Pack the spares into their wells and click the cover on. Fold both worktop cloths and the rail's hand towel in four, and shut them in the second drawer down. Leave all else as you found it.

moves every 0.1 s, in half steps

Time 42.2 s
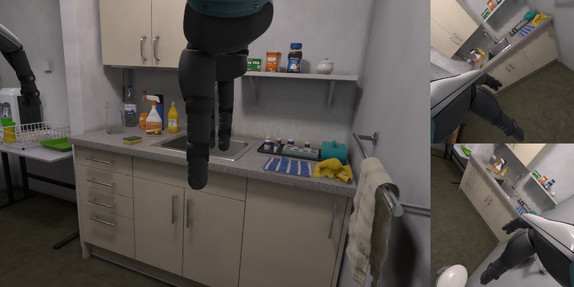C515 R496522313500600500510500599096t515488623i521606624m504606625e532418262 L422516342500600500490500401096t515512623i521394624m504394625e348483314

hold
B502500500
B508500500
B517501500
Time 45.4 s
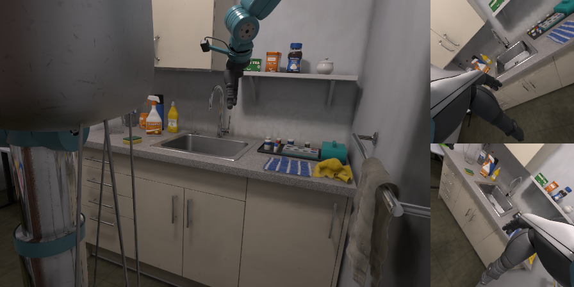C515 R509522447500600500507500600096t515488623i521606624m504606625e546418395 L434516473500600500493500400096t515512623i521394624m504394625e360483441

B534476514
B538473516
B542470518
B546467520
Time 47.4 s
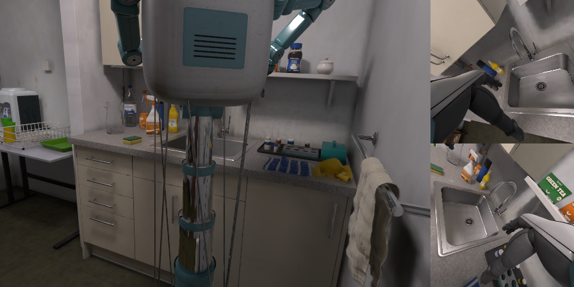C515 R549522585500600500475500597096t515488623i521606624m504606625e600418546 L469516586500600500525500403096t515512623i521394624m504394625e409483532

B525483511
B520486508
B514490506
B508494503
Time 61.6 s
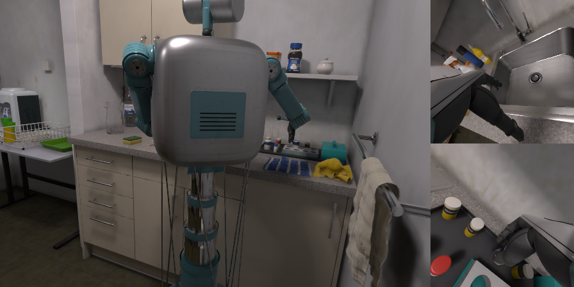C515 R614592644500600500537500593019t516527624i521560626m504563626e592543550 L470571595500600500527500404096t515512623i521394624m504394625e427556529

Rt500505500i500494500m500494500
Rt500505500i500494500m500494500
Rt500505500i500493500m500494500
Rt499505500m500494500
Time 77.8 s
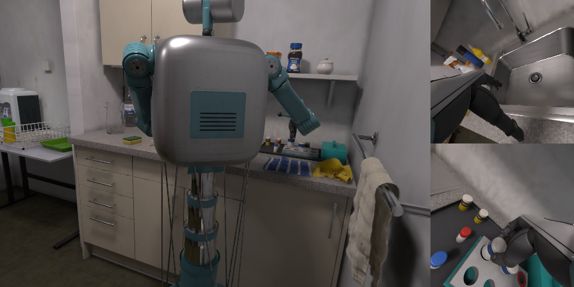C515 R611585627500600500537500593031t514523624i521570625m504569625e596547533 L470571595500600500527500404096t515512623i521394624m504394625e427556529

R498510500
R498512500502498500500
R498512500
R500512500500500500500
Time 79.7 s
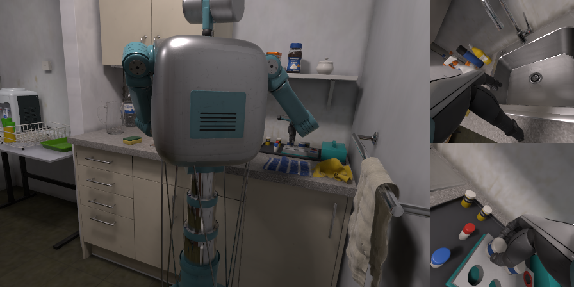C515 R610590627500600500536500593034t514521625i522571625m504569625e595549532 L470571595500600500527500404096t515512623i521394624m504394625e427556529

Rt500499500i500502500m500502500
Rt500498500i500502500m500503500
Rt500498500i500503500m500503500
Rt500495500i500505500m500506500
Rt501496500
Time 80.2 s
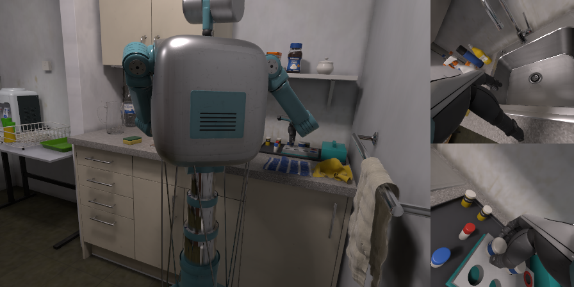C515 R610590627500600500536500593042t514518625i522575626m504575625e595549532 L470571595500600500527500404096t515512623i521394624m504394625e427556529

Rm500504500
hold
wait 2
R500496500
R500484500
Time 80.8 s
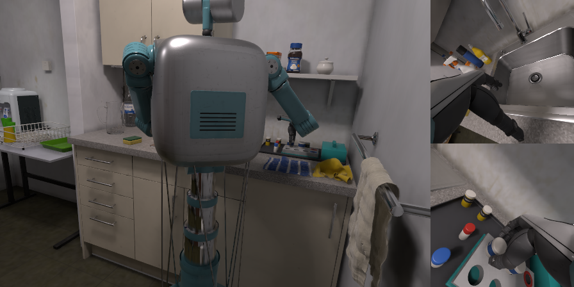C515 R610590627500600500536500593046t515516625i522577625m504577625e595548532 L470571595500600500527500404096t515512623i521394624m504394625e427556529

R496474501
R485466505
R465468510
R442480515
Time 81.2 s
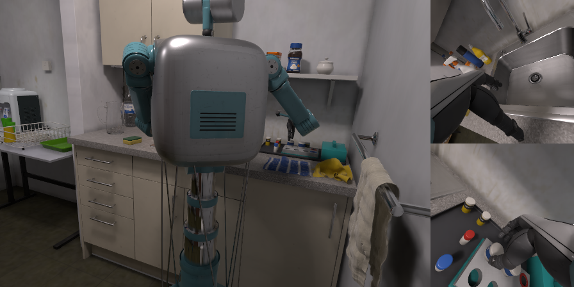C515 R607584628500600500536500593046t515516625i522577625m504577625e595548533 L470571595500600500527500404096t515512623i521394624m504394625e427556529

R430494519
R434502519
R448506515
R469512507
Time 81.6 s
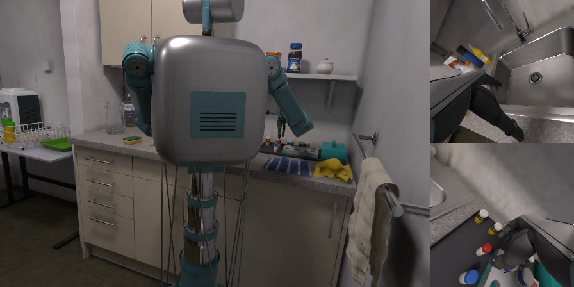C515 R594584632500600500536500593046t515516625i522577625m504577625e591550538 L470571595500600500527500404096t515512623i521394624m504394625e427556529

R486516502
R496512501
hold
hold
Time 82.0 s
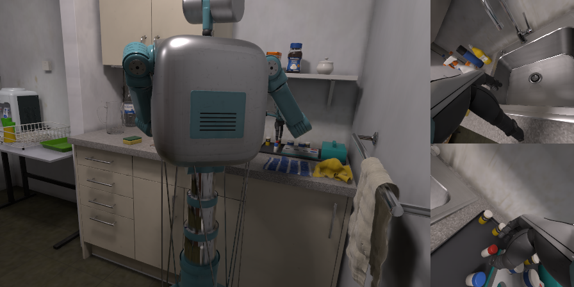C515 R592586632500600500536500593046t515516625i522577625m504577625e589551538 L470571595500600500527500404096t515512623i521394624m504394625e427556529

R502508500t500504500i499498500m500498500
R502520500t500507500i499495500m500495500
R500528500i500495500
R500530500t500505500i500495500m500495500
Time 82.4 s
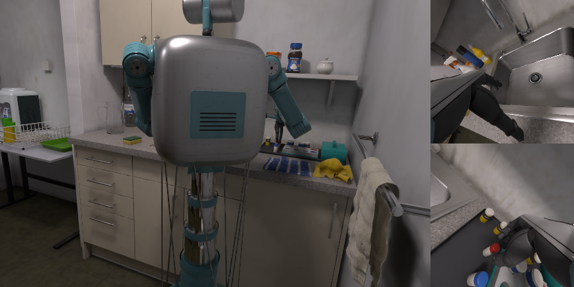C515 R592589632500600500536500593036t515522625i521573625m504573625e589552537 L470571595500600500527500404096t515512623i521394624m504394625e427556529

R500528500t500504499m500499500
R500522500t501507498i500495499m501498499
Rt500500499i500499500m500498500
Rt500498500
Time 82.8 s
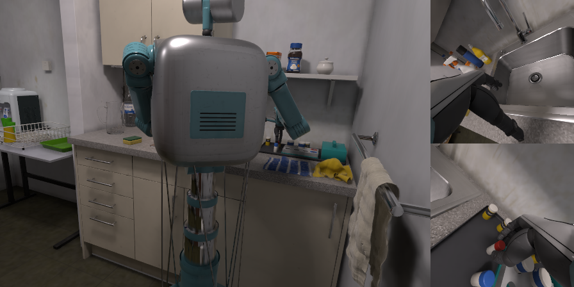C515 R592594632500600500536500593027t516527623i521568625m504570625e587553537 L470571595500600500527500404096t515512623i521394624m504394625e427556529

hold
Rt500498501
Rt500501501i500497500m500497500
Rt500504500i500495500m500495500
Rt500505500i500495500m500495500
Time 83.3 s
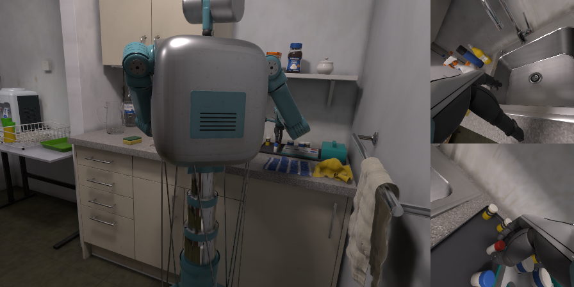C515 R592594632500600500536500593026t515526624i521566626m504567625e587553537 L470571595500600500527500404096t515512623i521394624m504394625e427556529

Rt500505500i500495500m500495500
Rt500504500i500494500m500495500
Rt500504500i500494500m500495500
Rt500499500i500499500m500495500
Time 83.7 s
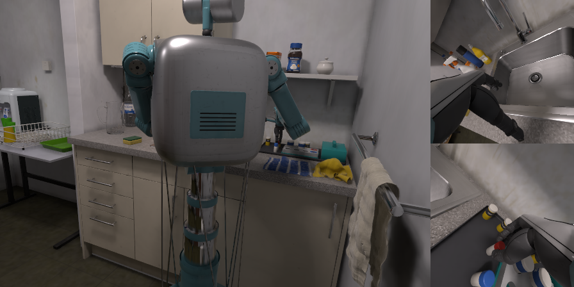C515 R592594632500600500536500593016t515530625i521561626m504560625e587553537 L470571595500600500527500404096t515512623i521394624m504394625e427556529

R500502500m500495500
Rt500504499i500496499m500500499
Rt500509498i500493498m501500499
Rt500511498
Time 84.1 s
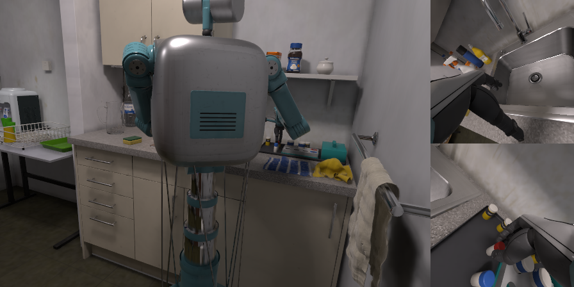C515 R592594632500600500536500593015t515530624i521560626m504559625e587553537 L470571595500600500527500404096t515512623i521394624m504394625e427556529

Rt501509498m500498499
Ri499494498
Rm500497499
Ri499493498
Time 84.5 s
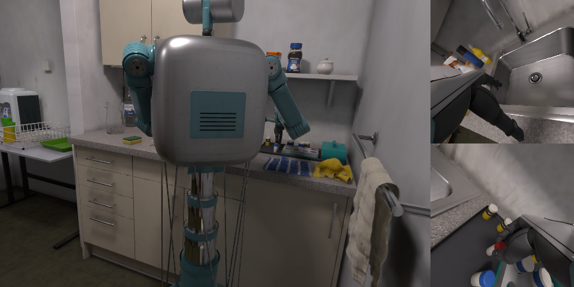C515 R592594632500600500536500593014t515531624i521560626m504559625e587553537 L470571595500600500527500404096t515512623i521394624m504394625e427556529

R500498500t501509498
R500488500
R500472500
R500454500
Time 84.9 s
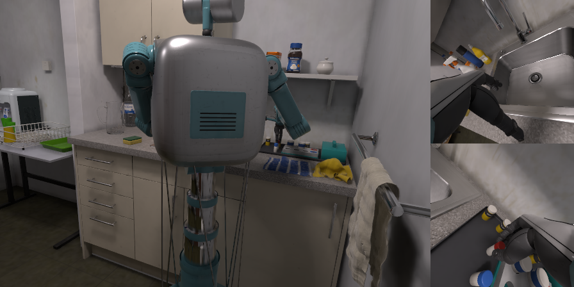C515 R592591632500600500536500593014t515531625i521560626m504559625e588553537 L470571595500600500527500404096t515512623i521394624m504394625e427556529

R502440500498502500500t502510497
R504430499i500492498
R510428498
R535452488i499492497m500497499
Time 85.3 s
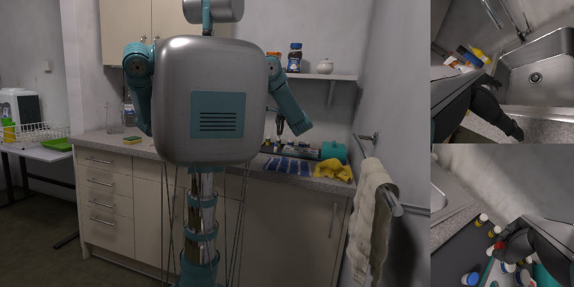C515 R593577632500600500537500593013t516531624i522560626m504559625e591549539 L470571595500600500527500404096t515512623i521394624m504394625e427556529

R562478480i499492497
R577496475t501510497
R579500475t501511497i499492497
R577500473
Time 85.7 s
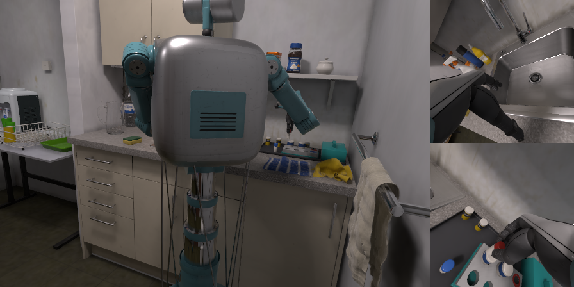C515 R607574627500600499537501593013t515531624i521559626m504559625e597546535 L470571595500600500527500404096t515512623i521394624m504394625e427556529

R577500473
R577500475
R575500474
R575500474
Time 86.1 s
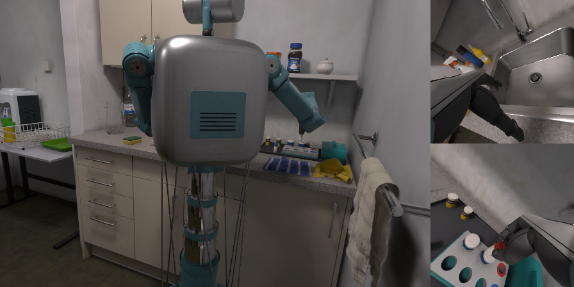C515 R624574621499600499537501593013t515531624i521560626m504559625e601543530 L470571595500600500527500404096t515512623i521394624m504394625e427556529

R577502475500500498500
R573508476
R565516477
R540534485
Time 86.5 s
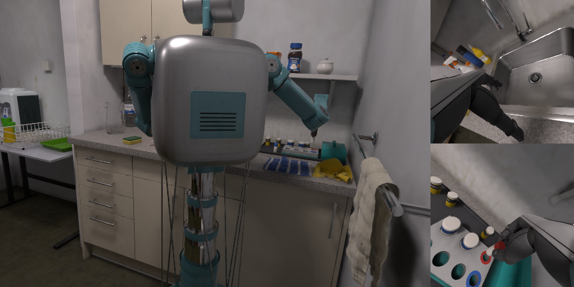C515 R639576616500600499537501593013t515531624i521560626m504559625e603540528 L470571595500600500527500404096t515512623i521394624m504394625e427556529

R515550495
R502548500
R498532500
R498516500
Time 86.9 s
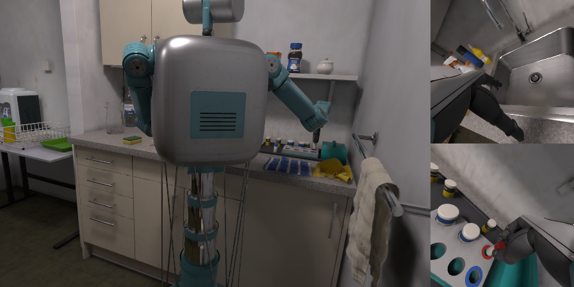C515 R641585615500600499537501593013t515531624i521560626m504559625e602542529 L470571595500600500527500404096t515512623i521394624m504394625e427556529

hold
R500500500
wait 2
R500504500
R500508502502500502500
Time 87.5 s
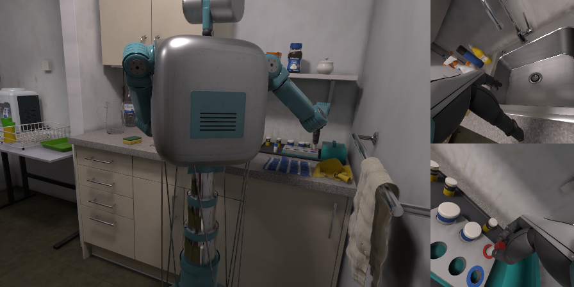C515 R641586615500600499537500593013t515531624i521560626m504559625e601542529 L470571595500600500527500404096t515512623i521394624m504394625e427556529

R502512502
R502512502
R500512500
R500510500500498500500
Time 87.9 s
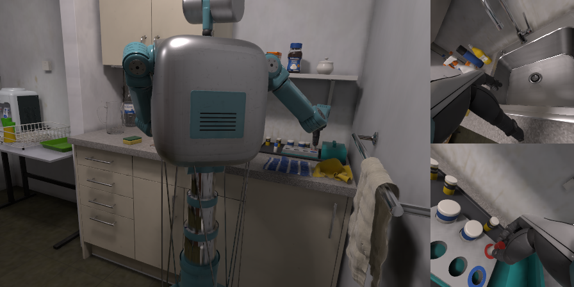C515 R641589616500600500537500593013t515531624i521560626m504559625e601543529 L470571595500600500527500404096t515512623i521394624m504394625e427556529

R500512500
R500512500
R498512500
R500510500
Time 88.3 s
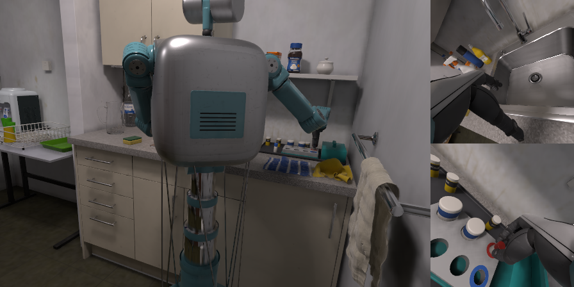C515 R641591616500600500536500593013t515531624i521560626m504559625e600544529 L470571595500600500527500404096t515512623i521394624m504394625e427556529

R500510500
hold
R500500500
hold
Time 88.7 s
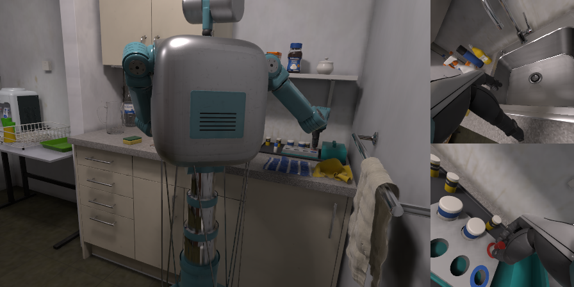C515 R641591616500600500536500593013t515531624i521559626m504559625e600544529 L470571595500600500527500404096t515512623i521394624m504394625e427556529

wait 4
Rt500508498i500494498m500498499
Rt500502500i500498500m500499500
Rt500499500i500501500m500501500
Rt500499500i500501500m500502500
Rt500498500i500502500m500502500
Rt500498500i500503500m500503500
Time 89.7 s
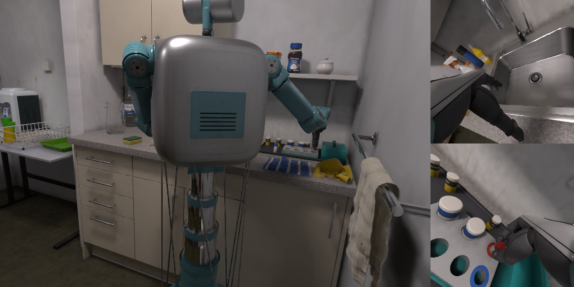C515 R641591616500600500536500593018t515528625i521562626m504561625e600544529 L470571595500600500527500404096t515512623i521394624m504394625e427556529

Rt500494500i500508500m500508500
Rt500496500i500506500
Rt500499500
hold
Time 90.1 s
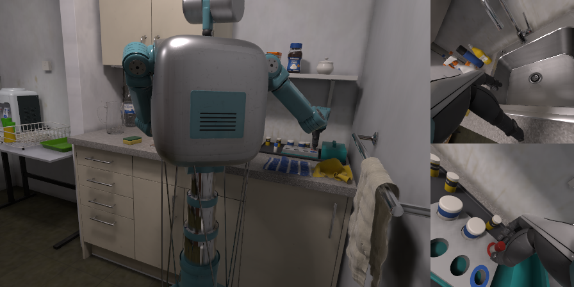C515 R641591616500600500536500593028t515525625i521568626m504568625e600544529 L470571595500600500527500404096t515512623i521394624m504394625e427556529

R500496500
R500486500
R500474502
R498462511
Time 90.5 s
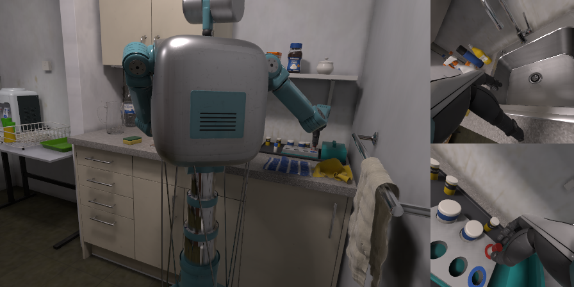C515 R641588616500600500536500593028t515525625i521568626m504569625e601543529 L470571595500600500527500404096t515512623i521394624m504394625e427556529

R496458525
R492472552
R489490571
R489498573500502498500
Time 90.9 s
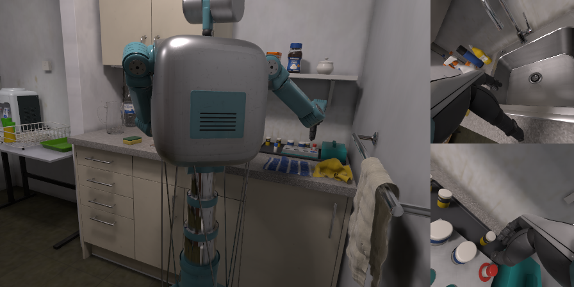C515 R639583628500600500536500593028t515525625i521568626m504569625e602539538 L470571595500600500527500404096t515512623i521394624m504394625e427556529

R492500562
R494506539
R495508521
R497508509
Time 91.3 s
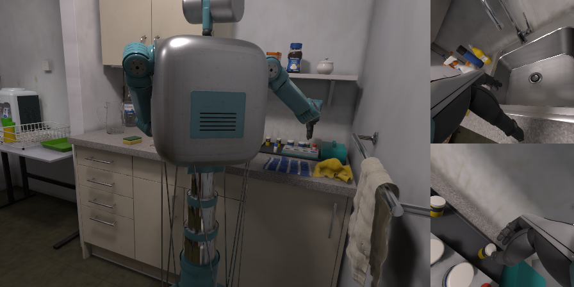C515 R638584635500600500537500593028t515525625i521568626m504569625e600537547 L470571595500600500527500404096t515512623i521394624m504394625e427556529

hold
hold
R500502500t500501500i500499500m500499500
R500512500t500495500i500505500m500505500
R500524500t500494500
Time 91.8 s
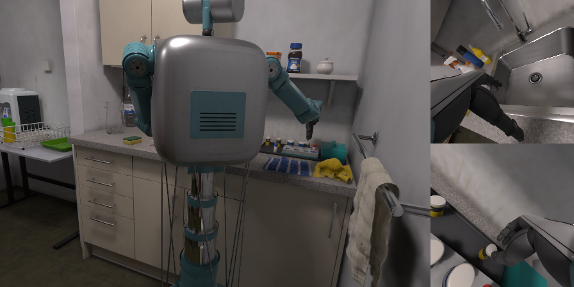C515 R638585635500600500537500593029t515525625i521569626m504569625e599537548 L470571595500600500527500404096t515512623i521394624m504394625e427556529

R500534500
R500536500500498500500
R498534500
R498526500
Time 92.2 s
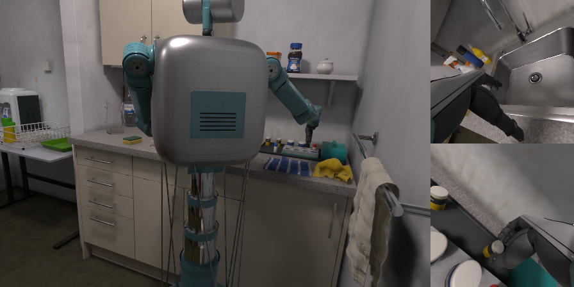C515 R638592635500600500536500593038t515520625i521573626m504574625e597538549 L470571595500600500527500404096t515512623i521394624m504394625e427556529

R500514500
hold
hold
R500500500t500505500i500495500m500497500
Rt500507500i500493500m500495500
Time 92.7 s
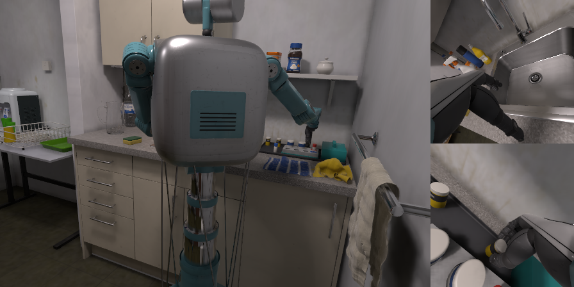C515 R638594635500600500536500593037t515521625i521572626m504573625e597539549 L470571595500600500527500404096t515512623i521394624m504394625e427556529

Ri500493500m500495500
Rt500505500i500493500m500495500
Rt500505500i500493500m500495500
Rt500500499i500498499m500495500
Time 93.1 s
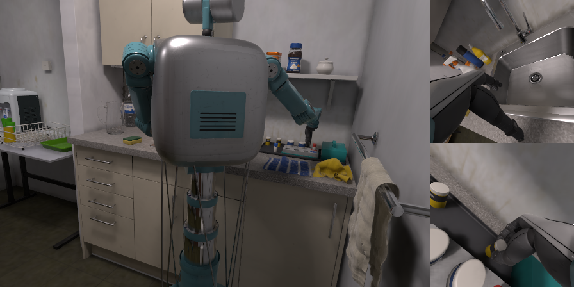C515 R638594635500600500536500593024t515527625i522565627m504566625e597539549 L470571595500600500527500404096t515512623i521394624m504394625e427556529

Rm500495500
Rm500494500
Rt500503500i499497500m501500500
Rt501507499i499495499m501500499
